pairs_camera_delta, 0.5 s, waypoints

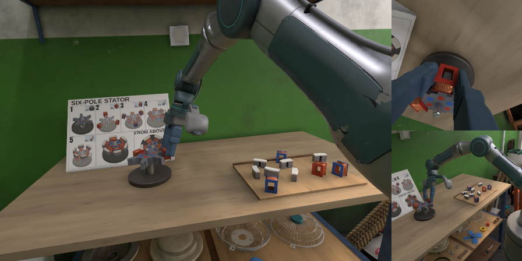R -93 77 725, -25 96 10, 46 21 -86, 32. Base. Camera 344, -5 -96 -27

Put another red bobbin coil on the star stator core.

position x=-18 y=+3 z=-9 rotation rx=-0.1 ry=+0.0 rz=+0.2 grip=-32 | base forward=+0 left=+0 turn_left=+0.0
